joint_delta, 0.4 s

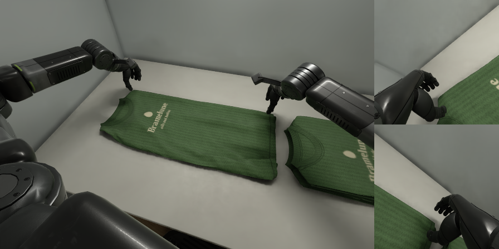R joints 82 13 -86 70 49 -61 53, 635 2 86, 4 1 -100, 98 20 4, 52, tips 15 13 124, 21 80 125, 4 80 125, -13 81 121, -28 83 109. L joints 70 80 -77 85 71 -43 24, 511 544 81, 4 1 -100, -98 -20 -4, 52, tips 15 -13 124, 21 -80 125, 4 -80 125, -13 -80 122, -28 -82 110. Torso joints 274. Base. Head 29 49. Camera 88 40 557, 54 31 -78, 48 -88 -3

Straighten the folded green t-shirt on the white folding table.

R491496498489495507500499t500500500i500499500m500499500r500499500l500499500 L491492497489497513501501t500500500i500501500m500500500r500501500l500501500
